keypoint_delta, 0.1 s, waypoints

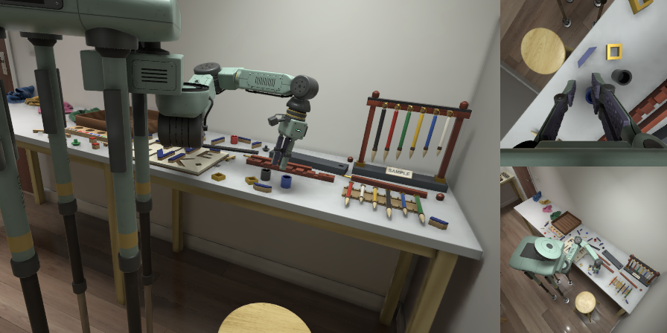R 129 340 947, -18 98 -6, -33 0 94, 27. Base. Camera 1243, 3 36 93, 100 -8 0

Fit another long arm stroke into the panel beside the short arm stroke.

R499501501503500499502501499 B500500491
